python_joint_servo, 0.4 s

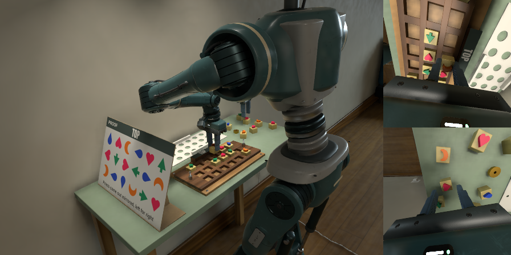R joints 51 55 -69 71 -107 72 5, 484 -417 61, 0 0 -100, -18 98 0, 46. L joints 69 9 -104 91 68 -74 -3, 364 -24 66, 0 1 -100, 100 -2 0, 28. Torso joints 459. Base. Camera -373 764 628, 68 -62 -40, -70 -71 -9
right.servo_j([0.888, 0.956, -1.204, 1.243, -1.872, 1.257, 0.083])
right.gripper.move(0.046)
left.servo_j([1.197, 0.161, -1.823, 1.592, 1.181, -1.292, -0.058])
left.gripper.move(0.028)
torso.move(0.459)
base.move(0.000, 0.000, 0.000)

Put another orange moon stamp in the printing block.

left.servo_j([1.177, 0.158, -1.832, 1.570, 1.164, -1.272, -0.063])
left.gripper.move(0.026)
